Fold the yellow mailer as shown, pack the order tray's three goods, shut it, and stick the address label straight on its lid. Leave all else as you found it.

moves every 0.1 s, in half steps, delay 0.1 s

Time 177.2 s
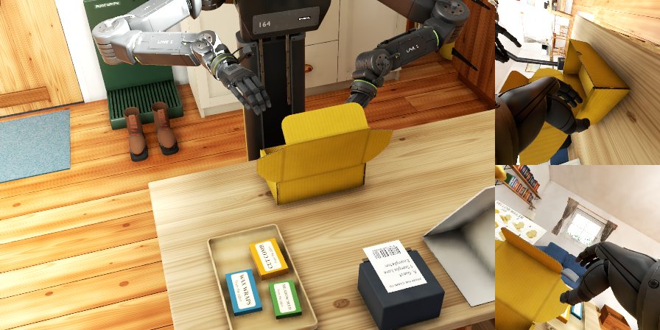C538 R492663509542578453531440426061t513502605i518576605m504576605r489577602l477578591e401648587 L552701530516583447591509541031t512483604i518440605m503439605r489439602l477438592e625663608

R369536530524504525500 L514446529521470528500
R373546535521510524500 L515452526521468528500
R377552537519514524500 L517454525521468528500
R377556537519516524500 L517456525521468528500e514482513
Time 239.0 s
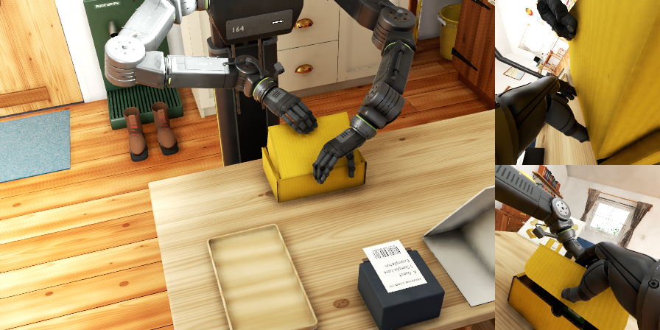C538 R525693530557578475536449422049t514507605i517569605m503570606r489571602l477572591e418654551 L538709503491597476596514525070t511502605i517420605m503420605r489419602l477419589e584660587

Rt498502499 Li501499500
R500502500 Li500499500
L500500504500500500500t503500500
Rt498502500
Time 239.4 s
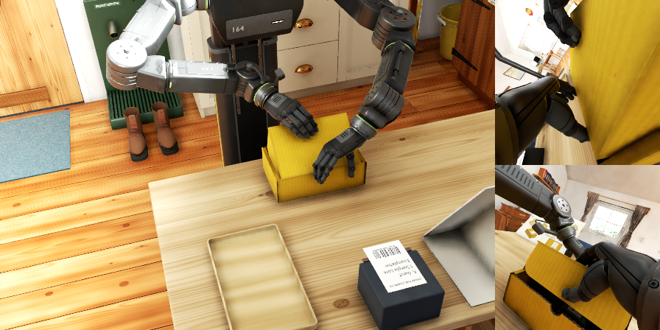C538 R525694530557578474536448423049t513508604i517570605m503570605r489571602l477572591e418654552 L538709503491597477596514525071t512502605i517419605m503420605r489419602l477419589e584660587

R500508500
R501522502 L501498502i501500500
R500530504505500502500t497502500
R499526507514500503500
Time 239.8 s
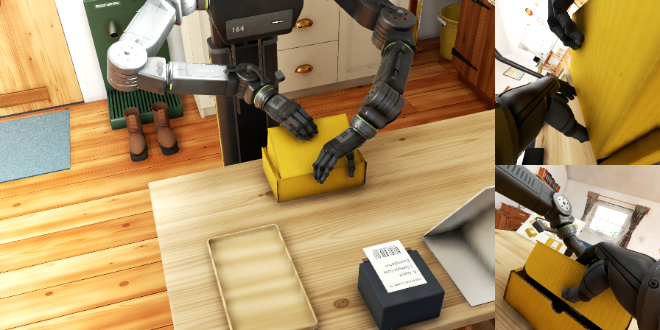C538 R525696530557578474536448422050t513508604i517570605m504571605r489571602l477572591e418656552 L538709503492597477596514524070t512502605i518419605m503420605r489419602l477419589e584659587

R498520510525500507500t497503500m500499499
R497514508532500508500m499498500 Lt503500499
R499510507537500510500t499503501e509460490
R499506509539500510500t501501501r500498501 Lt502501500
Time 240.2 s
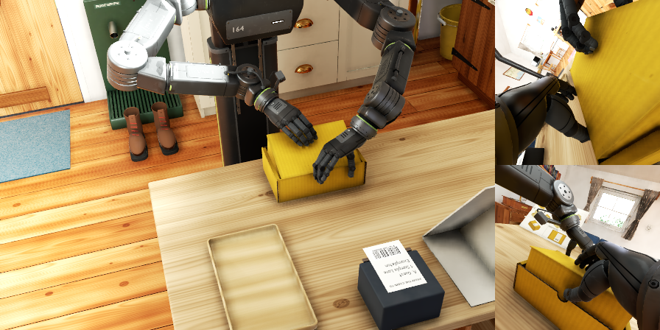C538 R524700531553584487538463415047t510510604i517570605m503570605r490571602l477572591e419653551 L538709503491597477596514524069t514501604i518419605m503420605r489419602l477419589e584659587

R499506509541500511500t502499500m500498500
R499506509541500511500
R499510507541500511500m501500500r500496500 L506478499500496500500
R500514504541500509500m500501500 L517442495502488499500
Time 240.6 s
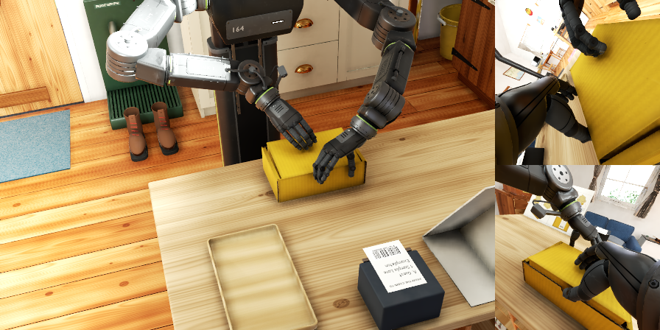C538 R524701533548587508539486409047t512509604i517570605m503569605r490572603l477572591e420646550 L538708503492597477596514525071t515503604i518419605m503420605r489419602l477419589e584659587

R499512503534500507500m500501500r500495500 L531416502502478499500t499500500e537446510
Rr499496500 L544412521504466500500t498500500e564438532
R496490506508500503500e506478498 L547426539503458503500
R491464504497498503500r498494500 L545444550503454507500
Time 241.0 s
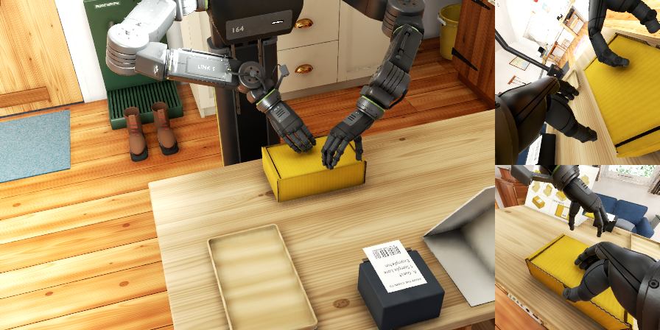C538 R524702533546587520539500408048t512509604i517570605m503570605r491572602l477572591e422642549 L545695505496597477590513541071t513503604i518419605m503420605r489419602l477419589e594650592

R474444496485496506500 L538460553502452510500
R451442482472490512500r500501500 L531472556501452513500
R433452470464486518500 L524480557500454515500
R423462461461484521500r500503500e450458526 L520484557499454518500
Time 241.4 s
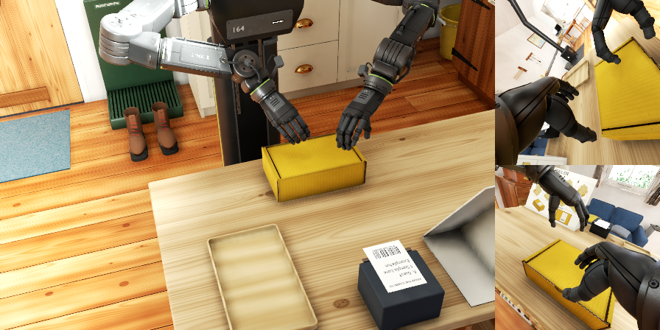C538 R517693530540591510544491411048t512509604i517570605m503570605r489569602l477572591e416635551 L551689514497597476574518565071t513503604i518419605m503420605r489419602l477419589e605643603

R422466459459484522500e449462528 L519486555499456518500
R422468459459484522500e448468531 L519488555499456518500
R420470460457484523500e447478534 L519490555499454518500
R420470460457484523500e441486536 L519488555499454518500
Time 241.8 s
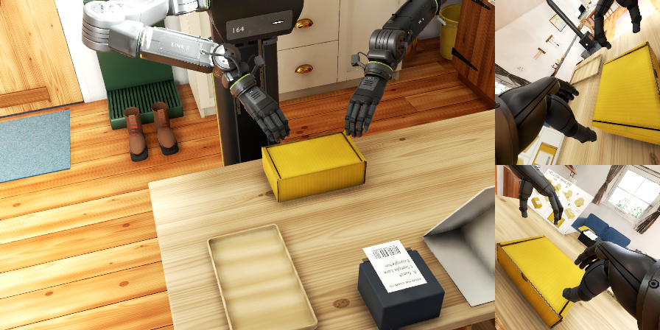C538 R505688523530595493553478418048t512509604i517570605m503570605r489570602l477572591e409631555 L554687521494596474555525580071t513503604i518419605m503420605r489419602l477419589e611641611

R434476467466488517500e454490530 L519488555499454518500
R459486481479494511500 L520488552497454519500
L516492543498462516500
L512494528498476510500
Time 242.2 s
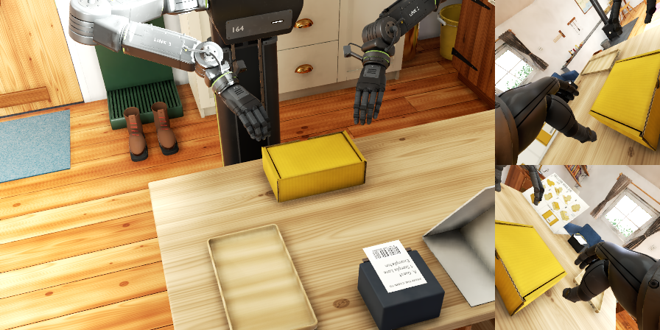C538 R494685518522595477560469426048t512509604i517570605m503570605r489570602l477572591e400629561 L558685531491595471527531591071t513503604i518419605m503420605r489419602l477419589e617644622

hold
hold
hold
hold
R499498503 B501500500
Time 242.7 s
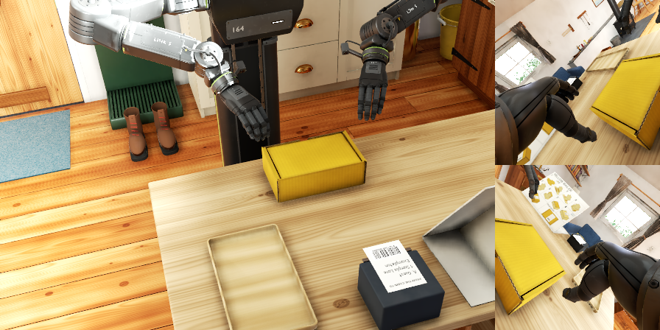C538 R494685518521595477560469426048t512509604i517570605m503570605r489570602l477572591e400629561 L558685532491595470522531592071t513503604i518419605m503420605r489419602l477419589e617644624

B507498499
B518495498
B531492497
B540490496
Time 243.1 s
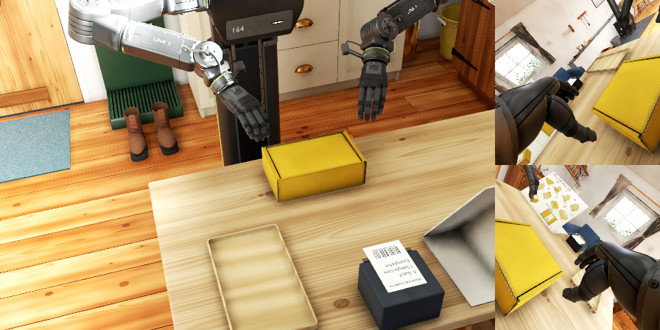C538 R494684513521595477560469426048t512509604i517570605m503570605r489570602l477572591e400629553 L558684528491595469522532592071t513503604i518419605m503420605r489419602l477419589e617644615

B545488495
B545488495
L498496505500500500500 B541489496
B534491497
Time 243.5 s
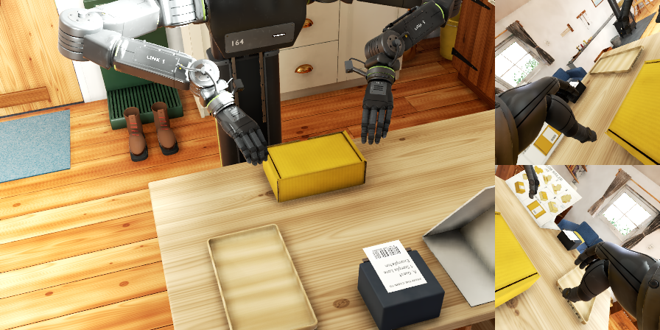C538 R492686491521595477559469425048t512509604i517570605m503570605r489570602l477572591e399628535 L556686505490595470524531592071t513503604i518419605m503420605r489419602l477419589e617644594

B523494497
B510498499
hold
hold
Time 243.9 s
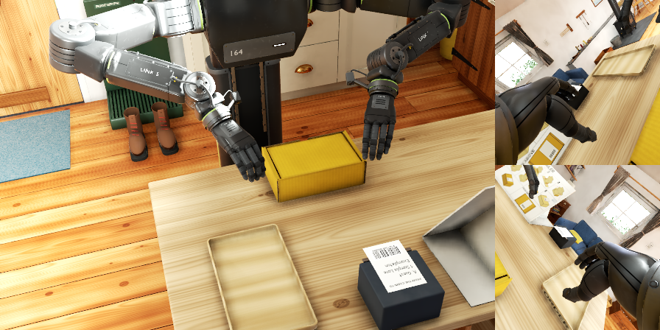C538 R491685483521595477558469425048t512509604i517570605m503570605r489570602l477572591e398628529 L556685496490595471524531592071t513503604i518419605m503420605r489419602l477419589e617644587

hold
L498502496
hold
hold
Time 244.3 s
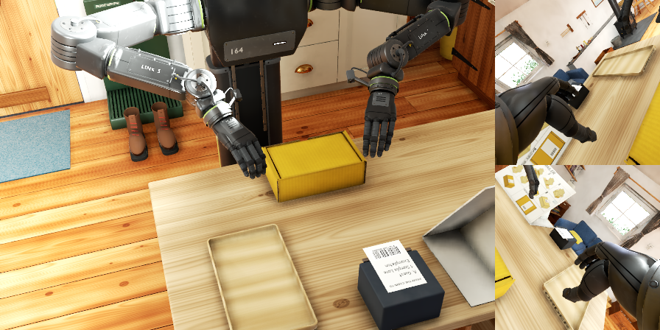C538 R492685484521595477559469425048t512509604i517570605m503570605r489570602l477572591e398628529 L556685497490595470524531592071t513503604i518419605m503420605r489419602l477419589e617644587

hold
hold
hold
hold
